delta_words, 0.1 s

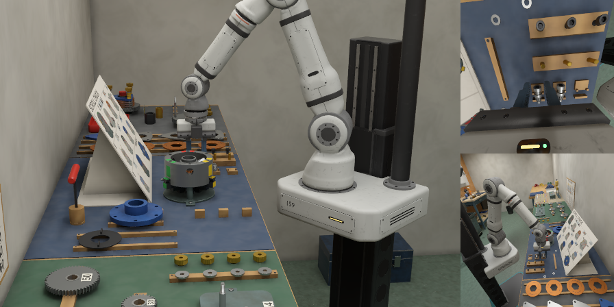R -96 578 1818, 1 100 -1, 99 -1 11, 30. Base. Camera 611, 0 29 96, 100 -1 0

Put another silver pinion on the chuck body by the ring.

R down 9 tipaway 0 B500500500
